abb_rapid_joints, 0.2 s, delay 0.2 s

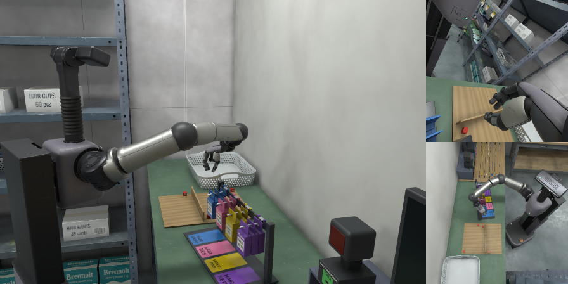R joints 124 38 40 64 -11 -86 -94, 516 -179 256, -10 9 -99, -19 98 11, 14, tips 13 26 104, 20 53 105, 5 53 105, -9 34 55. Torso joints 822. Base. Camera -377 -1172 721, 65 71 -26, 74 -67 1
MoveAbsJ [124.2,38.0,39.7,64.2,-10.9,-86.3,-94.3], vmax, fine, tool0;
g_MoveTo 14.5;
Set_thumb [12.6,25.7,104.3];
Set_index [19.6,53.0,105.5];
Set_middle [4.9,52.5,105.0];
Set_ring [-8.8,33.8,55.5];
Set_torso [821.8];
Set_base [0.0,0.0,0.0];

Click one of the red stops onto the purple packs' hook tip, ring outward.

MoveAbsJ [129.9,32.8,34.4,80.0,-4.0,-45.4,-61.7], vmax, fine, tool0;
Set_thumb [12.6,25.5,104.3];
Set_index [19.6,53.0,105.4];
Set_middle [4.9,52.6,104.9];
Set_ring [-8.9,34.1,54.7];
